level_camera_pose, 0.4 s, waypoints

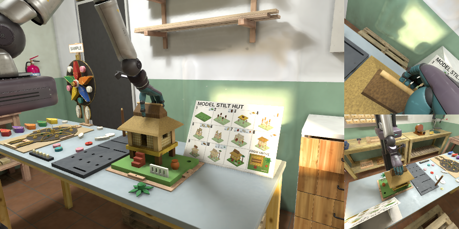R -109 231 1034, 0 100 1, 54 -1 84, 68, tips 14 4 124, 21 86 126, 4 86 126, -13 86 122, -28 84 110. Base. Camera 455, -1 23 97, 100 4 0
R473558509500600501554499584068t500500500i500500500m500500500r500500500l500500500 B500500500

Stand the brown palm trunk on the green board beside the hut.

R472542509500600501553499585070t501500500i500503500m500504500r500504500l501507499
